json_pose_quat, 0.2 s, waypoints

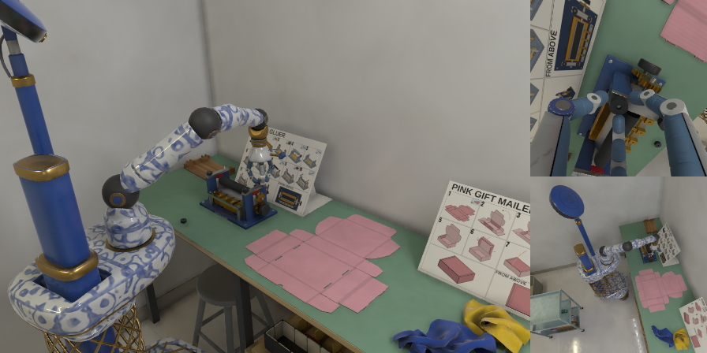R 566 -185 152, 0 0 -100, -94 35 0, 32, tips 0 -24 147, 20 12 147, -21 12 146. Base. Camera -745 -1068 915, 75 50 -43, 53 -85 -6
{"arm": {"position": [0.566, -0.185, 0.152], "rotation": [0.000, -0.571, 0.821, 0.002], "gripper": 0.032, "thumb": [0.000, -0.024, 0.147], "index": [0.020, 0.012, 0.147], "middle": [-0.021, 0.012, 0.146]}, "base": [0.000, 0.000, 0.000]}

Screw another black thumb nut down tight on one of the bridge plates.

{"arm": {"rotation": [0.001, -0.569, 0.823, 0.002], "gripper": 0.031, "thumb": [0.000, -0.022, 0.147], "index": [0.019, 0.011, 0.147], "middle": [-0.021, 0.012, 0.147]}}
